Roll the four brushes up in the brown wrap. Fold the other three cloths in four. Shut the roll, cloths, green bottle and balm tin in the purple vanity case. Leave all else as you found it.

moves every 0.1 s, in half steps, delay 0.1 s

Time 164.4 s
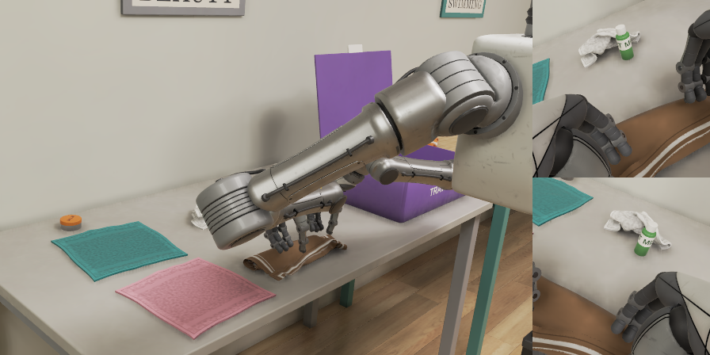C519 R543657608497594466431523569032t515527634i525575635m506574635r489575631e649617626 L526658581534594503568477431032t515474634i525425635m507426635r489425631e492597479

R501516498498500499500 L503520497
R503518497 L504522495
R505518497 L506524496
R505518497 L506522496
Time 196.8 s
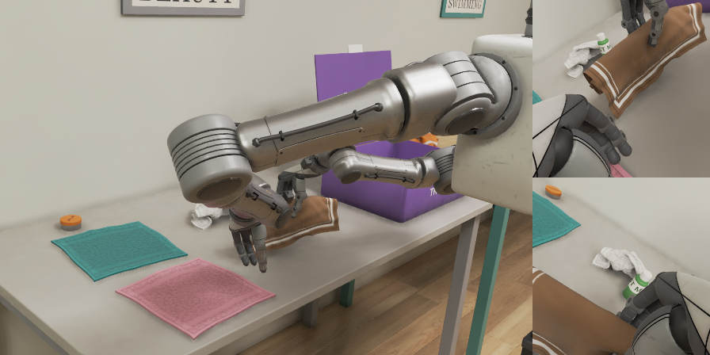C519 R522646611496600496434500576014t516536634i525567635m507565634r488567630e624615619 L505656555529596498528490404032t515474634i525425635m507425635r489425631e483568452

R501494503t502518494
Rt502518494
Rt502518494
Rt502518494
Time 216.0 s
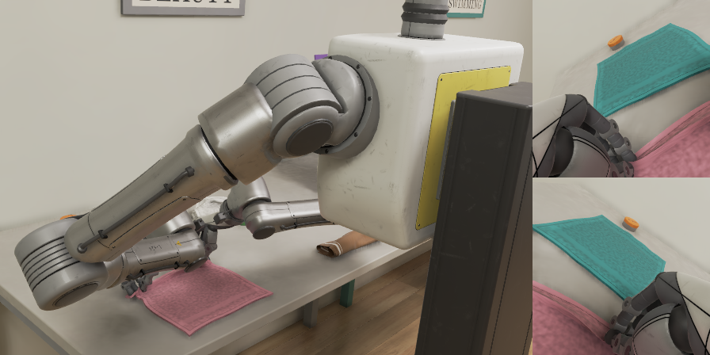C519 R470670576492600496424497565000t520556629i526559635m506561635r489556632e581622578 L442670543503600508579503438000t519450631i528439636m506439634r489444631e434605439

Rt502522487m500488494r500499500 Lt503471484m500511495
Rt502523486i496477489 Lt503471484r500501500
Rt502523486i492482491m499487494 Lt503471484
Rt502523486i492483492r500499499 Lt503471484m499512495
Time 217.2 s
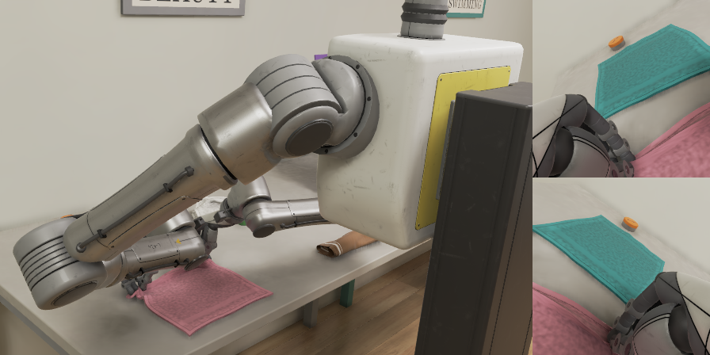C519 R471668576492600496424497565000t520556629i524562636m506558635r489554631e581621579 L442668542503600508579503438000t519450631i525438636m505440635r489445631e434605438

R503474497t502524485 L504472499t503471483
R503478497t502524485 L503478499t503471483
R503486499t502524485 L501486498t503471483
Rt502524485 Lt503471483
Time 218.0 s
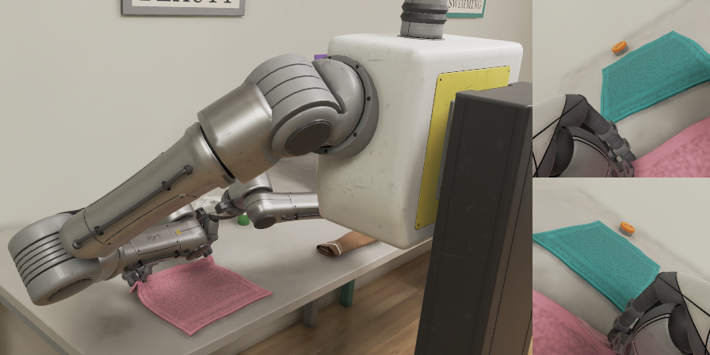C519 R471664576492600496424497565000t520558629i524563636m506549630r489554631e581621580 L442663542503600508579503438000t519450631i525437636m505440635r489446631e433603438

Rt502523486i496473488 Lt503471483
Rt502523486 Lt503471483
Rt502522486 Lt503471483
Rt502522486i494475488r500502500 Lt503471483
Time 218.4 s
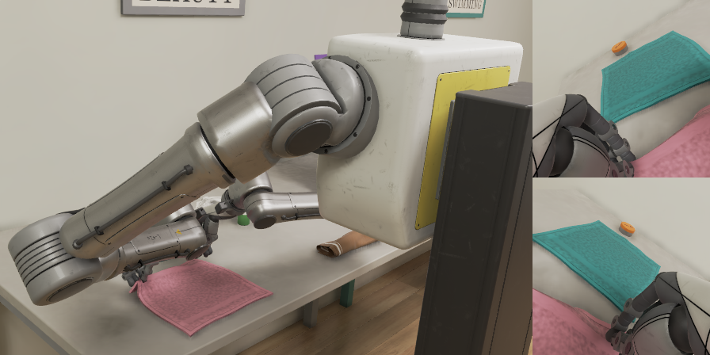C519 R471664576492600496424497565000t520558629i527562636m506549630r489554631e581621580 L442663542503600508579503438000t519450631i525437636m505440635r489446631e433603438

Rt504516490i494478490m501500500r500503501 Lt503471483
R500498500t500502498i496487495m501504502r500504501 Lt503471483
R497500503t497484504i499498500m501512505r500507500 Lt503471483
R497500503498500499500t497483504i501498500m501510505r500503500 Lt503471483
R496500505499500497500t497481503i500503500m501511504r500505500 Lt503471483
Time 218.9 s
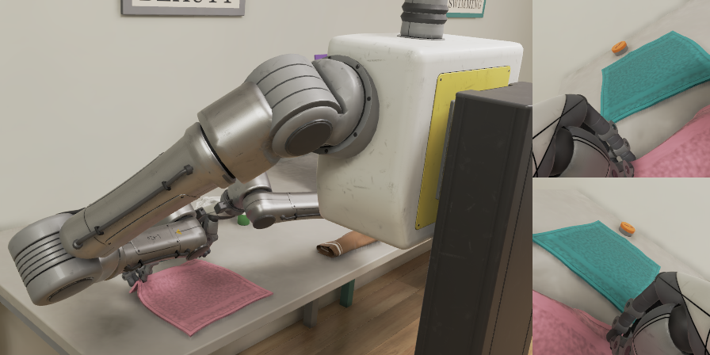C519 R470664576493600495424497565000t518548631i525561637m507556634r489560631e580620580 L442663542503600508579503438000t519450631i525437636m505440635r489446631e433603438

R496498505t498489502i500502500m500505501r500502500 Lt503471483
R496498505t499493501i500504500m499505500r500505500 Lt503471483
R494498504498500499500 Lt503471483
R494498506t499495501i500505500m500506501r500506500 Lt503471483
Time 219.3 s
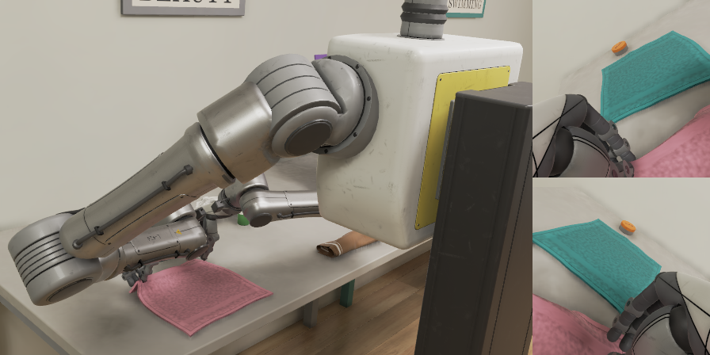C519 R469664577494600495424499565012t516536633i525565636m506563635r489564631e579620580 L442663542503600508579503438000t519450631i525437636m505440635r489446631e433603438

R494500506499500497500t500499500i500502499m500502500r500502500 Lt503471483
R494500506t499497500i500504499m500504500r500504500 Lt503471483
R494500504498500499500t500499501i500501500m500501500r500501500 Lt503471483
R494498504498500499500t499496501i499504500m500505500r500504500 Lt503471483
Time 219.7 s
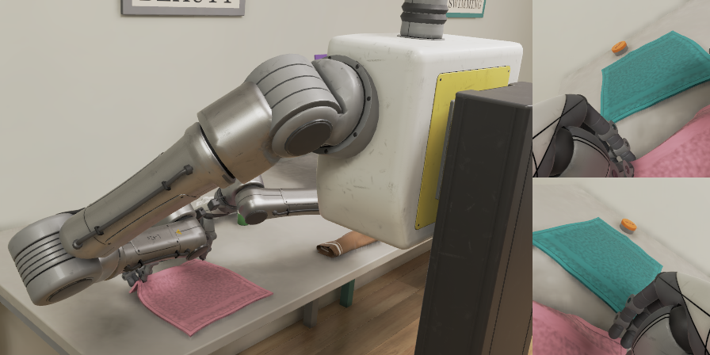C519 R467664579495600493424501565020t516532634i525569636m506568635r489569631e577619581 L442663542503600508579503438000t519450631i525437636m505440635r489446631e433603438

R494498504t500499501i499501500m500502500r500502500 Lt503471483
R494498504t499496500i500504500m500505500r500505500 Lt503471483
R496500505499500497500t500501500i500500499m501500500r500501500 Lt503471483
R496500505t500497500i500503500m500503500r500503500 Lt503471483
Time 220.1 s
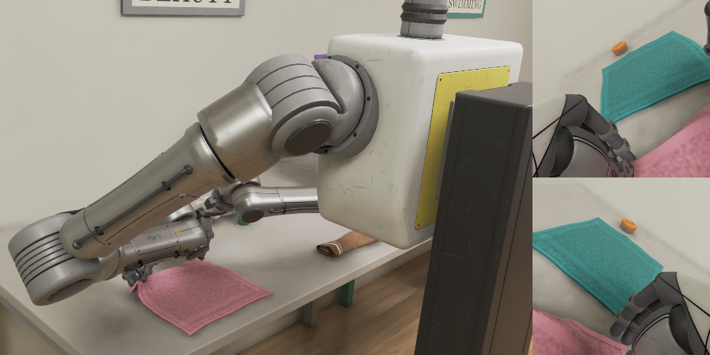C519 R466664580496600493424502565026t515530634i525572636m507572635r489572631e575618581 L442663542503600508579503438000t519450631i525437636m505440635r489446631e433603438

R497500503t500500499i500499500m500499500r500499500 Lt503471483
Rt499496500i500504500m500504500r500503500 Lt503471483
R499498502t499494500i500506500m500506500r500506500 Lt503471483
Rt499492500i500508500m500508500r500508500 Lt503471483
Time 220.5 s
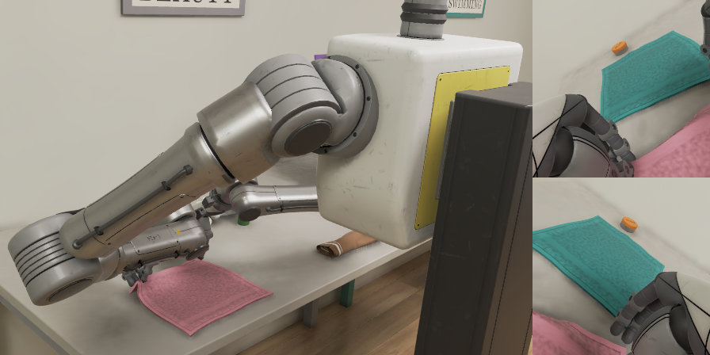C519 R465665581497600493424503565032t515527634i525575635m507575635r489575631e574618581 L442663542503600508579503438000t519450631i525437636m505440635r489446631e433603438

Lt503471483
Lt503471483
Lt503471483
Lt503471483
R501502498498496499500 Lt503471483
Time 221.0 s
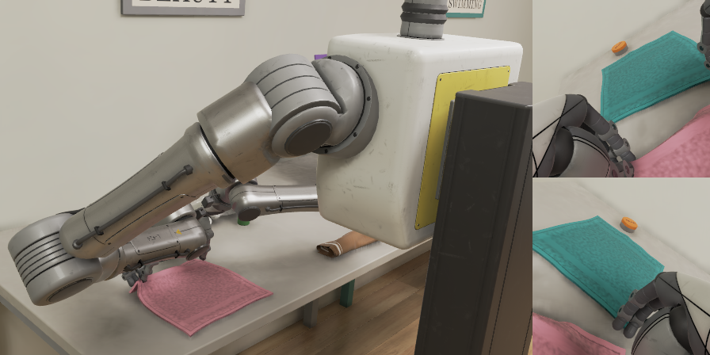C519 R465665581497600492424503565043t514521634i525580635m507580635r489581631e574618581 L442663542503600508579503438000t519450631i525437636m505440635r489446631e433603438

R499508497498490499500e498488512 Lt503471483
R499514497500486500500 Lt503471483
R499516497500486500500 Lt503471483
R499514497500492500500 Lt503471483
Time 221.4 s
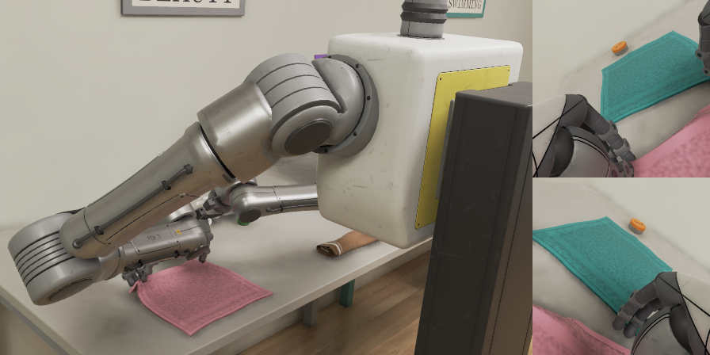C519 R464667580498600492419503559043t514521634i525580635m507580635r489581631e574616583 L442663542503600508579503438000t519450631i525437636m505440635r489446631e433603438

R501512498 Lt503471483
R503510499 L503498499t503471483
R503508499 Lt503471483
R503504499 Lt503471483
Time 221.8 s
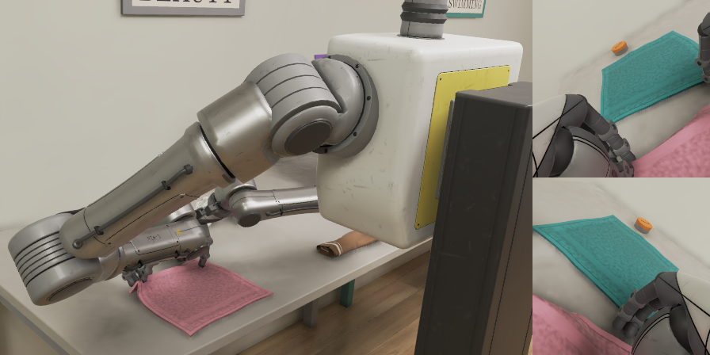C519 R464670580498600492418503558043t514521634i525580635m507580635r489581631e574617582 L442663542503600508579503438000t519450631i525437636m505440635r489446631e433603438

Lt503471483
Lt503471483
Lt503471483
Rt500501500i500499500r500499500 Lt503471483
Rm500499500 Lt503471483
Lt503471483
R503502497t500502500i500499500r500497500 Lt503471483
R505502497t500507499i500496499m500498500r500495500 Lt503471483
R506500496t501516497i499492498m500496499r500495500 Lt503471483
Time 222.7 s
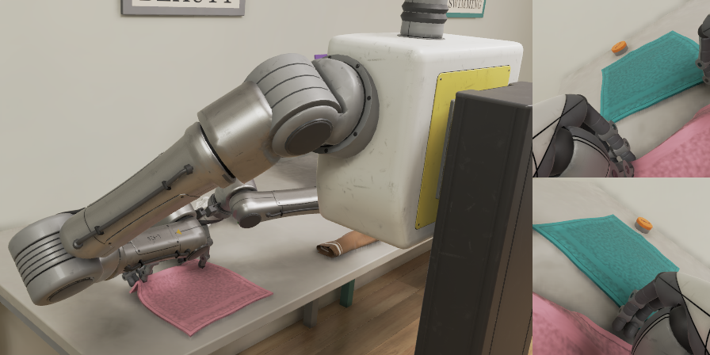C519 R464670580498600492418503558041t514522634i525579635m507580635r489578631e575617582 L442663542503600508579503438000t519450631i525437636m505440635r489446631e433603438

R507500498t502523494i499487497m500493498 Lt503471483
R505500497t502527492i499485497m500491498r500497500 Lt503471483
R505498497t502525491i499485496m499490498r500496500 Lt503471483
R506498496t500515494i499489497m499492499r500495500 Lt503471483
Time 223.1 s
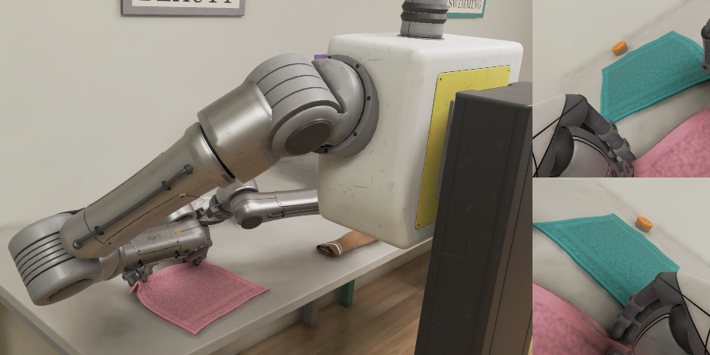C519 R465670580498600492419503558006t518546628i524565633m507572633r489573631e575617582 L442663542503600508579503438000t519450631i525437636m505440635r489446631e433603438

R508498496t499508498i499492498r500494500 Lt503471483
R508498496t499505499m500497500r500495500 Lt503471483
R506500496t498501500i500494499r500496500 Lt503471483
R505500497t498500501m501498501r500496500 Lt503471483
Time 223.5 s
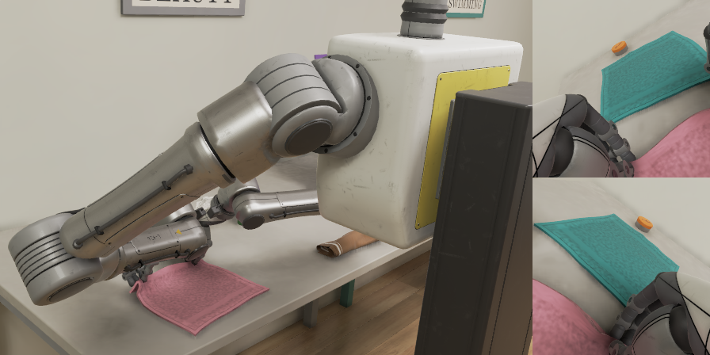C519 R466670579498600492419503558002t519548629i524565634m506566633r489567631e576618582 L442663542503600508579503438000t519450631i525437636m505440635r489446631e433603438

R506500496t498499501i500495499 Lt503471483
Rt499504499i499493498m500497500 Lt503471483
R506500496t499505498i499493498r500498500 Lt503471483
Rt500511496i499490497m500496499 Lt503471483
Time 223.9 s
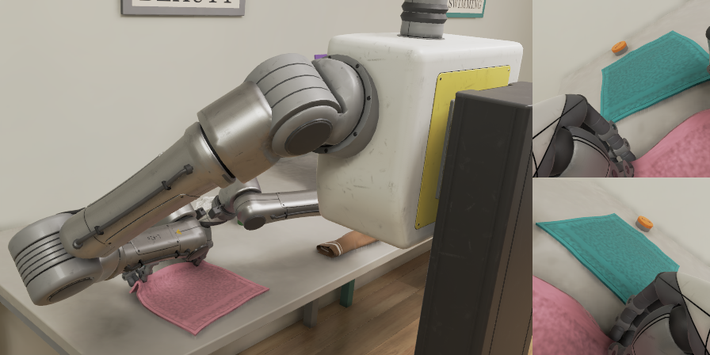C519 R467670578498600492419503558002t518546630i524563634m506565634r489563631e577618582 L442663542503600508579503438000t519450631i525437636m505440635r489446631e433603438

R505500497t500511496 Lt503471483
Rt500512496i499490497m500496499r500499500 Lt503471483
R504500499t501516493i498487495m500495498r500498500 Lt503471483
R504500499t501516493i498486495m499494498 Lt503471483
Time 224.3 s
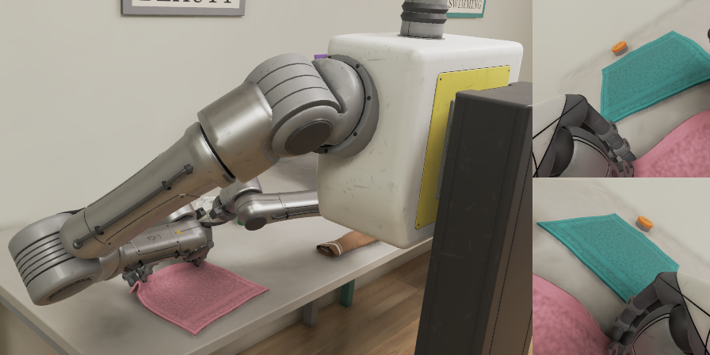C519 R467670578498600492419503558000t518547631i524563634m507563634r489561632e577618582 L442663542503600508579503438000t519450631i525437636m505440635r489446631e433603438

R505500497t502522489i498482493m499492497r500498500 Lt503471483
Rt502523488 Lt503471483
Rt503527485i497479491m500491496r500499500 Lt503471483
R503500499t503528485m500491496r500499500 Lt503471483
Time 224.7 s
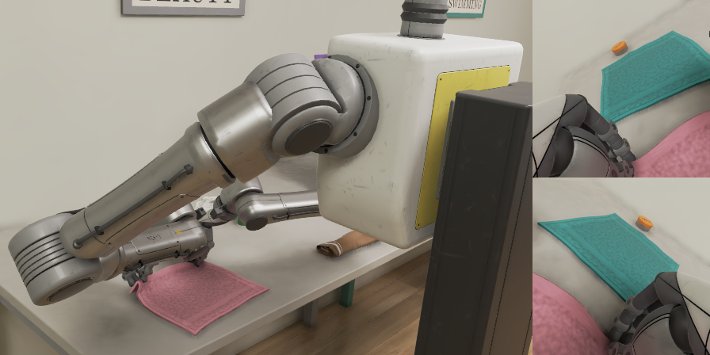C519 R468670578498600492419503558000t518548631i526562634m506562634r489559632e578618582 L442663542503600508579503438000t519450631i525437636m505440635r489446631e433603438

Rt503528485r500499500 Lt503471483
Rt503528485i494480491m500490496r500498500 Lt503471483
R503500499t503528485i494479491 Lt503471483
Rt503527485 Lt503471483
Rt503527485i502475490 Lt503471483
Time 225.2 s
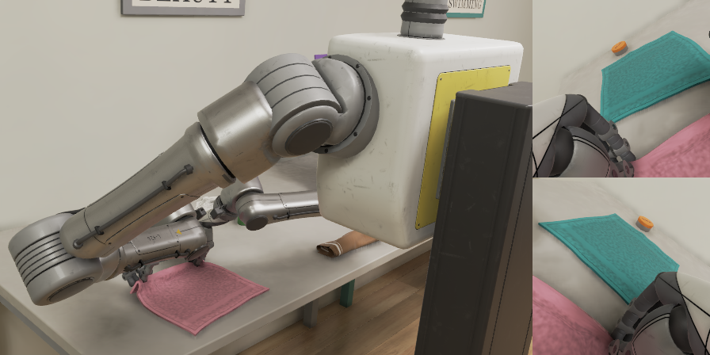C519 R468670577498600492418503558000t519549631i519564635m506560634r489557632e578618582 L442663542503600508579503438000t519450631i525437636m505440635r489446631e433603438

Rt503528485m500491496r500499500 Lt503471483
Rt503528484i501475489 Lt503471483
Rt503528485r500498500 Lt503471483
Rt503528484i497476489m499489495 Lt503471483
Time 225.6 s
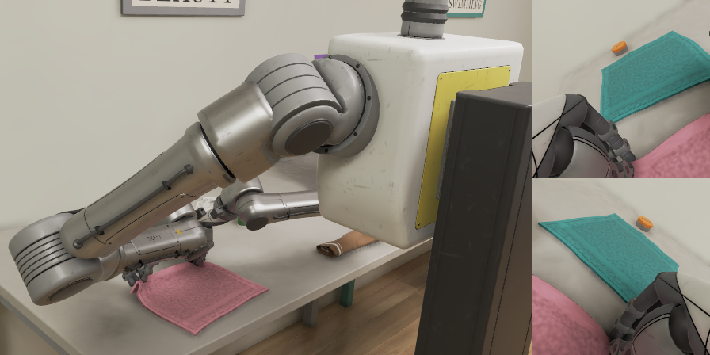C519 R468670578498600492418503558000t519550631i525562636m507560634r489556632e578618582 L442663542503600508579503438000t519450631i525437636m505440635r489446631e433603438

R504494499501500503500t503528484 L503496499501500503500t503471483
R507482498t503528484i496476489 L504490499t503471483
R512468495503502505500t503527485i497475489 L509484497501500503500t503471483
R515458492506504506500t503527484r500499500 L512480495503500503500t503471483
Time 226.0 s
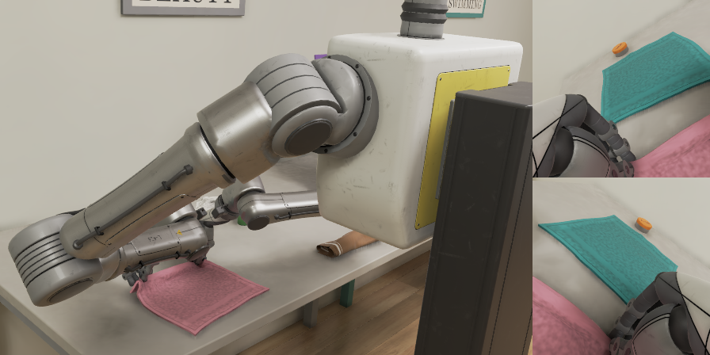C519 R469668577497600492419502558000t519554630i525563636m506555633r489555632e580618582 L442662542502600509579504438000t519450631i525437636m505440635r489446631e433603438

R518458489506504508500t502525486i494473488 L513478492503500505500t503471483e495494496
R520460490506504508500t502521487m500497499r500498500 L515478492504502506500t503471483
R523466487506504508500t502521488e521502500 L518478489504502506500t503471483
R527470481508504509500t502521487e524506497 L524480485504502506500t503471483
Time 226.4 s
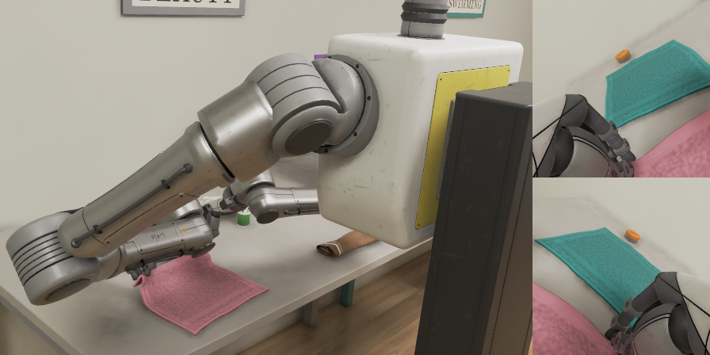C519 R472659576490600497421494560000t520558628i527562637m506550630r489554632e584619582 L445658541498599511578508438000t519450631i525437636m505440635r489446631e432603436

R534472473509504511500t502521487i493473488e532512492 L530478478508500509500t503471483
R542474469509504511500t502522487r500499500 L537478470509500511500t503471483
R545476466509502511500t502522486i493472487 L540478467509502511500t503471483
R543478466509502511500t502522486m500498500 L540480467507502511500t503471483
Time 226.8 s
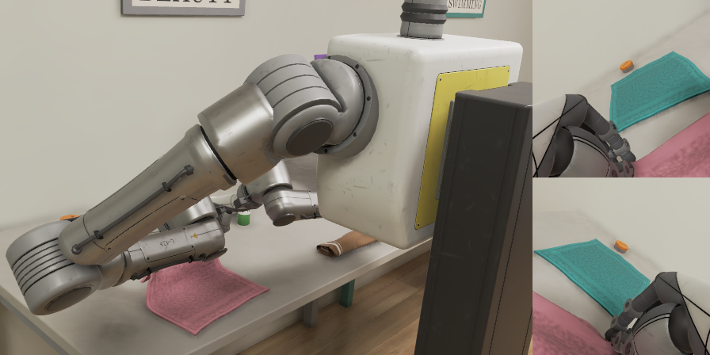C519 R479654570482598504423484562000t520558629i527563637m506549630r489553632e592622579 L451653536492598517577517438000t519450631i525437636m505440635r489446631e435605432

R537484470508502509500t502522486 L535484471508502509500t503471483e510508482
R529488476506502506500t502522486m500497499 L529488476506500506500t503471483
R518494485504502506500t502523486i493471487r500499500 L518492485503500505500t503471483
R509498492t502523486 Lt503471483
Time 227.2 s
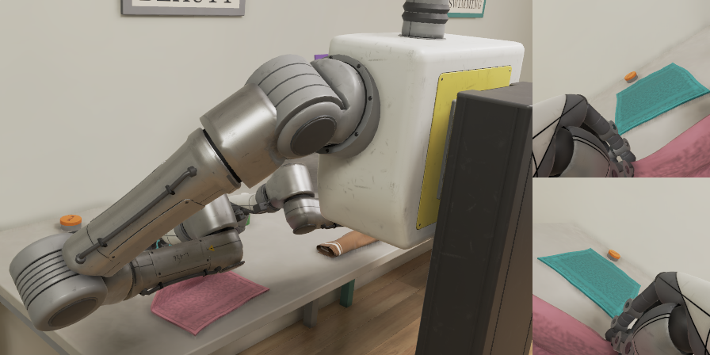C519 R486650565476597509425476562000t520558629i527563637m506549631r489552632e598625575 L457650530486597522575525439000t519450631i525437636m505440635r489446631e437607428

R503500497500500500500t502523486 Lt503471483
Rt502523486 Lt503471483
Rt502523485 Lt503471483
Rt502523485 Lt503471483
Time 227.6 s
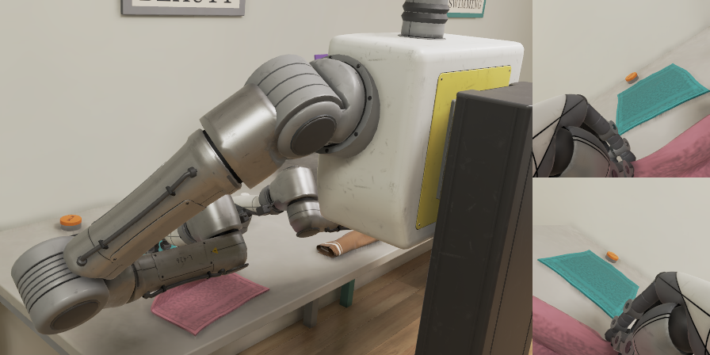C519 R486650565476597510426475562000t520558629i527563637m506548631r489551632e598625574 L457650530486597522575525438000t519450631i525437636m505440635r489446631e437608428

Rt502523485 Lt503471483
R502498501t501518489i493474489m500499500r500501500 Lt503471483
Rt499504498i495483493m500503502r500503500 Lt503471483
R500498500499500497500t497486504i497496497m501511504r500508500 Lt503471483
R498498499t497485505i498497499m500508504r500505500 Lt503471483
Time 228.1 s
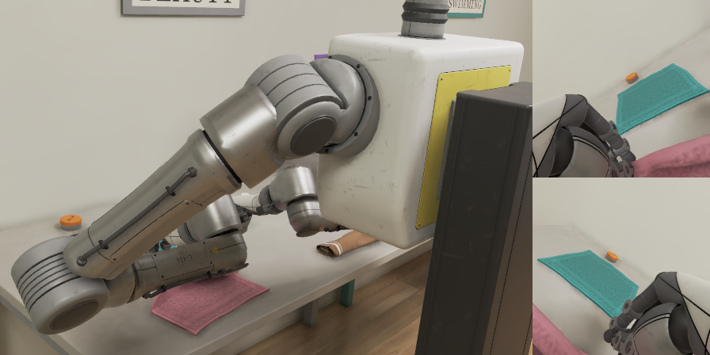C519 R486650565476597510426475562000t520557630i527561637m506550632r489553631e598625575 L458650530486597522575525438000t519450631i525437636m505440635r489446631e437607428

R498498499499500497500t497485505i499499499m500510504r500506500 Lt503471483
R499500502497500497500i499498499m500505502 Lt503471483
R499498502t499492501i499503499m500506500r500506500 Lt503471483
R497498501499500497500t499497500i499502500m500501500r500501500 Lt503471483
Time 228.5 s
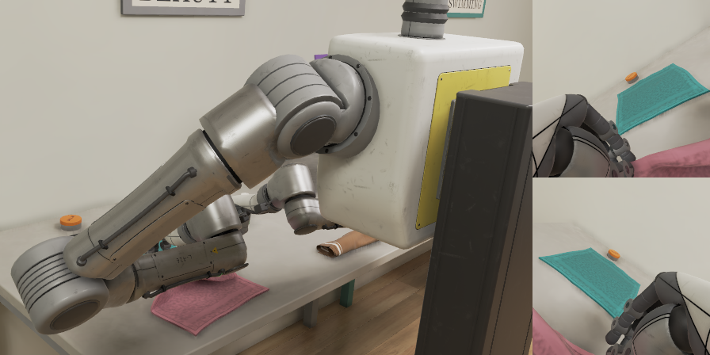C519 R485650565478597508425478562003t517541635i525560635m506560635r489561631e597625575 L457650530486597522575525438000t519450631i525437636m505440635r489446631e437607428

R497498501497500497500t500497500i500503500m500503500r500503500 Lt503471483
R497498501497500497500t500499500i500501500m500501500r500501500 Lt503471483
R499498502t499496500i500504500m500504500r500504500 Lt503471483
R497498501499500497500t500499500i500501500m500501500r500501500 Lt503471483
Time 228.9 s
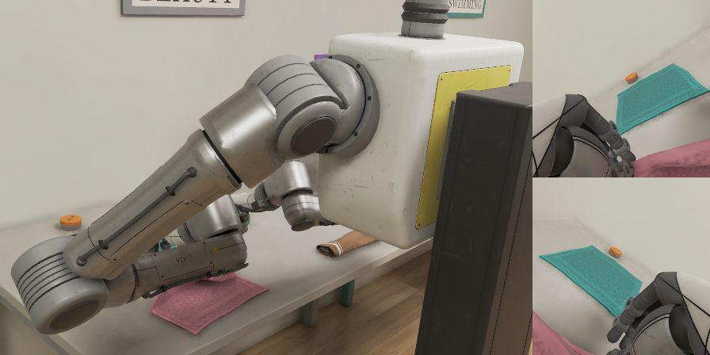C519 R485650565480598506425481563008t517539634i525563635m506562635r489563631e595624576 L457650530486597522575525438000t519450631i525437636m505440635r489446631e437607428

R497498501497500497500t499497500i500503500m500503500r500503500 Lt503471483
R498498499497500497500t500499500i499500500m500501500r500501500 Lt503471483
R500498500499500497500t499496500i500504500m500504500r500504500 Lt503471483
R500498500t500499500i500501500m500501500r499500500 Lt503471483
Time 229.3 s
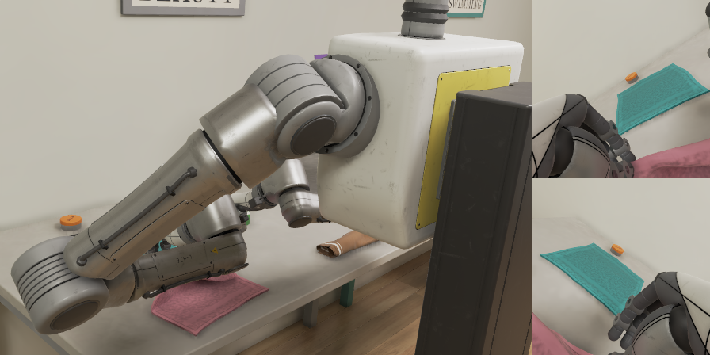C519 R484650566482598504424484563013t516536634i525565635m506565635r489566631e594624576 L457650530486597522575525438000t519450631i525437636m505440635r489446631e437607428

R499498502498500499500t499497500i500503500m500503500r500503500e494494511 Lt503471483
Rt499494500i500506500m500506500r500506500 Lt503471483
Rt499491500i500509500m500509500r500509500 Lt503471483
R503498499501500498500t498490500i500510500m500510500r500510500 Lt503471483
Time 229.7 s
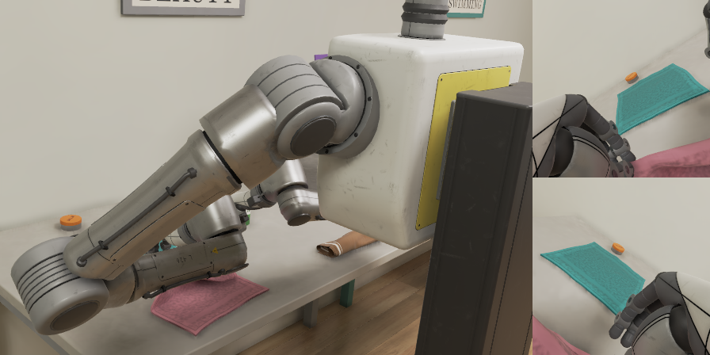C519 R484650566483598503424485563024t515531634i525571635m506571635r489571631e593623578 L458650530486597522575525438000t519450631i525437636m505440635r489446631e437608428

Lt503471483
Lt503471483
Lt503471483
Rt500501500i500499500m500499500r500499500 Lt503471483
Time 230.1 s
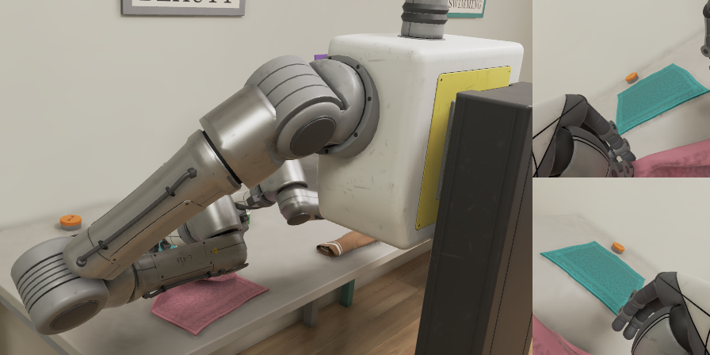C519 R484650566484599504424485563040t514523634i525579635m506579635r489579631e593623578 L458650530486597522575525438000t519450631i525437636m505440635r489446631e437608428

R496504501495498496500t500500499i500499500m500499500r500499500 Lt503471483
R490510505489498488500t500501500 Lt503471483
R482518509485498481500 Lt503471483
R478522510483496475500m500499500r500499500 Lt503471483
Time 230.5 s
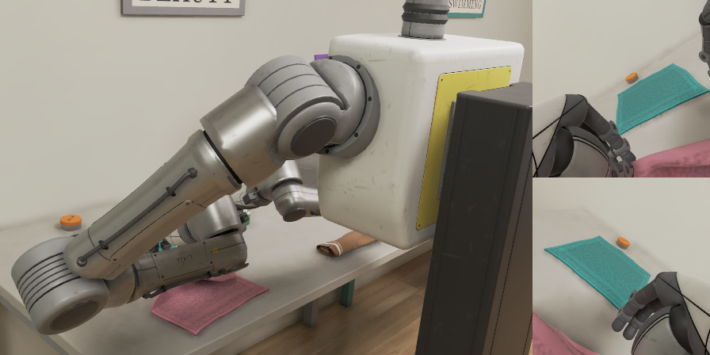C519 R482653567491600497422495563039t514523634i525578635m506578635r489579631e589622579 L458650530486597522575525438000t519450631i525437636m505440635r489446631e437608428

R478526510481496475500m500499500 Lt503471483
R479526508480496477500t500501500 Lt503471483
R483528507485496481500i500499500 Lt503471483
R490526505490498486500 Lt503471483
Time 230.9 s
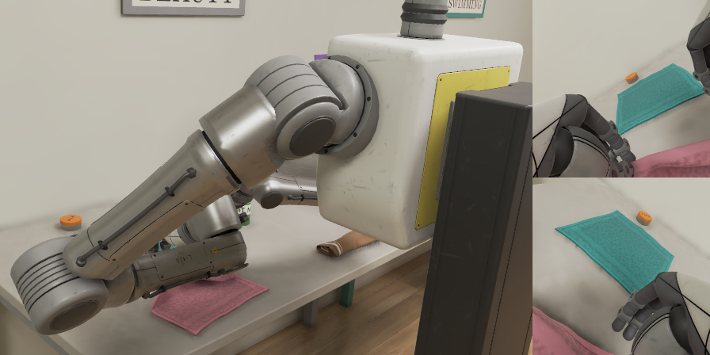C519 R478659568509598483422517560037t514524634i525578635m506577635r489578631e579619582 L457650530486597522575525438000t519450631i525437636m505440635r489446631e437608428

R497526503 Lt503471483
R500526500498500499500e498498499 Lt503471483
R503526497 Lt503471483
R503524499 Lt503471483
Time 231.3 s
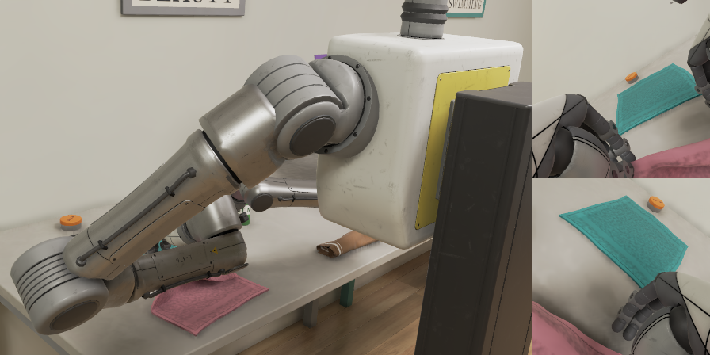C519 R477665568512597481422521559037t514524634i525577635m506577635r489578631e578618581 L457650530486597522575525438000t519450631i525437636m505440635r489446631e437607428

R503522497 Lt503471483
R503518499 Lt503471483
R504510499 Lt503471483
R503502499 Lt503471483
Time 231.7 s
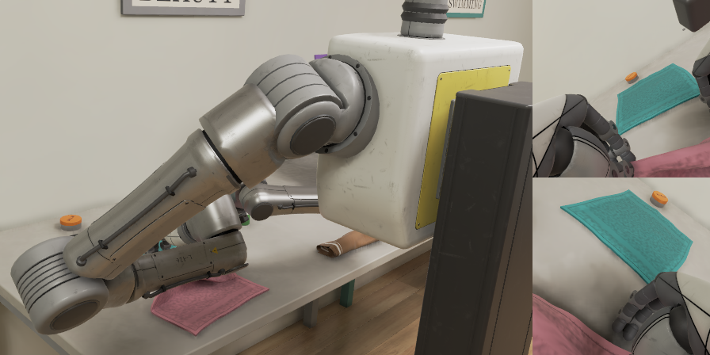C519 R477669568512597481422521559037t514524634i525577635m506577635r489578631e579620580 L457650530486597522575525438000t519450631i525437636m505440635r489446631e437607428

Lt503471483
Lt503471483
Rt500501500r500499500 Lt503471483
R503498499t500503499r500497500 Lt503471483
R505498497t501507499i500497500m500498500r500495500 Lt503471483
Rt500502500i500499500r500498500 Lt503471483
R505498497t500501500m500499500r500498500 Lt503471483
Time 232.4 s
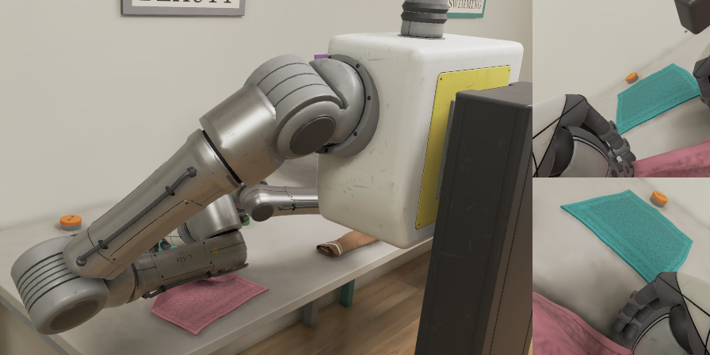C519 R478669568512597481422521559031t515529634i525575635m506576635r489574631e579620580 L458650530486597522575525438000t519450631i525437636m505440635r489446631e437607428

R505498497t500505499i500497499m500498499r500497500 Lt503471483
R506498496t500501500i500499500m500498500r500498500 Lt503471483
R506498496t500501500i500497500m500496500r500498500 Lt503471483
R506498496t500501501i500498501m500496501r500499500 Lt503471483
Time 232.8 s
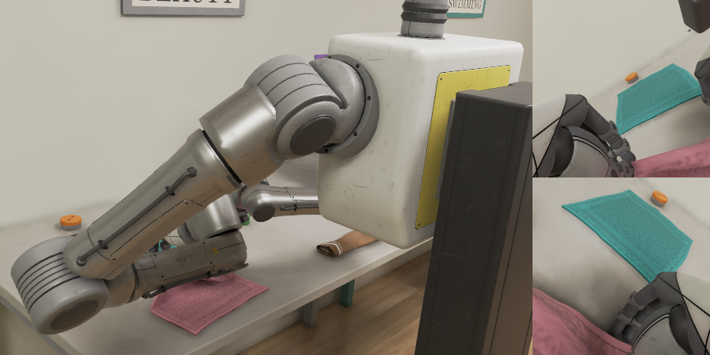C519 R478669567512597481422521559027t515531634i525574635m506574635r489572631e580620580 L457650530486597522575525438000t519450631i525437636m505440635r489446631e437607428

R508498496t500502500i500496500m500496500r500497500 Lt503471483
Rt500503500i500496500m500496500 Lt503471483
R505498497t500503500i500495500m500496500r500497500 Lt503471483
R506496496t500501500i500499500m500499500r500496500 Lt503471483
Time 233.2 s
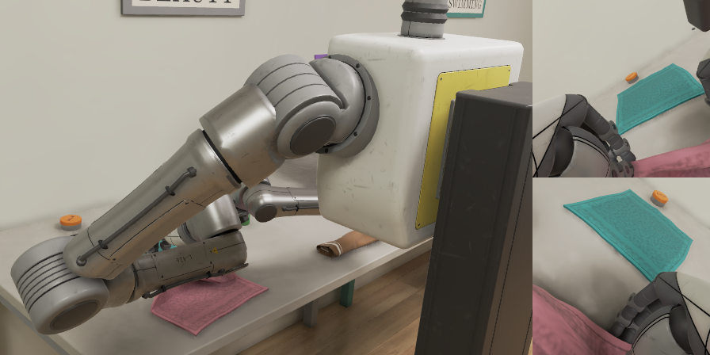C519 R479669567512597481422521559020t516533634i525570635m506569635r489569631e581620580 L458650530486597522575525438000t519450631i525437636m505440635r489446631e437607428

Rt500507498i500496499m500498499r500495500 Lt503471483
R505498497t501514496i499493498m500496498r500495500 Lt503471483
Rt501515495i499491497m500495498 Lt503471483
Rt500511497i499494498 Lt503471483
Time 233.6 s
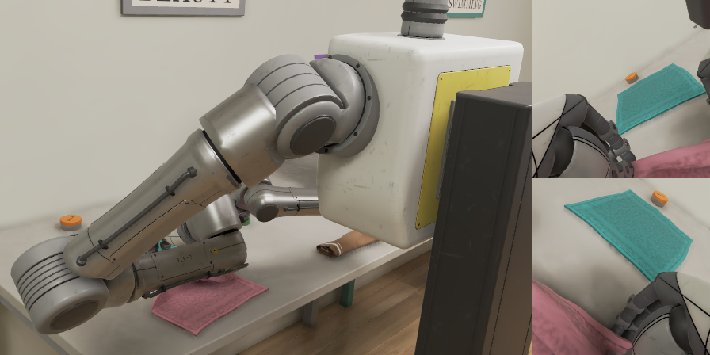C519 R480668566512597481422521559006t517542632i524563634m506565634r489563631e581620579 L457650530486597522575525438000t519450631i525437636m505440635r489446631e437607428

Rt500506498m500497500r500499500 Lt503471483
R503498499t500506498 Lt503471483
Rt500507498i500496499r500499500 Lt503471483
Rt500507498i500495499m500497499r500499500 Lt503471483
Rt500507498m500496499r500498500 Lt503471483
Rt500508497i499494498 Lt503471483
